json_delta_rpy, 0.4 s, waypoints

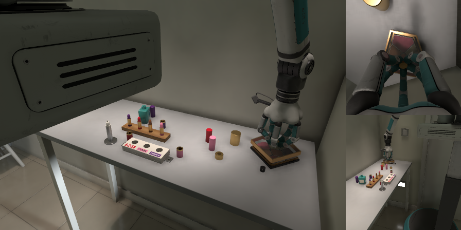R 642 -154 53, 0 0 -100, 38 -93 0, 13, tips 0 -15 143, 14 -5 142, 9 12 142, -8 12 142, -14 -5 142. Base. Camera -13 -269 454, 68 57 -46, 63 -77 -1

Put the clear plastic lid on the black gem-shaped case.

{"arm": {"position": {"x": 0.2, "y": -0.6, "z": -16.6}, "rotation": {"roll": 0.0, "pitch": -0.1, "yaw": 0.5}, "grip": 0.00, "thumb": {"thumb_x": 0.0, "thumb_y": 11.4, "thumb_z": -7.1}, "index": {"index_x": -17.7, "index_y": 6.2, "index_z": -12.1}, "middle": {"middle_x": -9.9, "middle_y": -13.4, "middle_z": -10.5}, "ring": {"ring_x": 10.5, "ring_y": -14.9, "ring_z": -11.9}, "little": {"little_x": 18.0, "little_y": 5.2, "little_z": -12.0}}, "base": {"forward": -0.5, "left": 0.0, "turn_left": 0.0}}
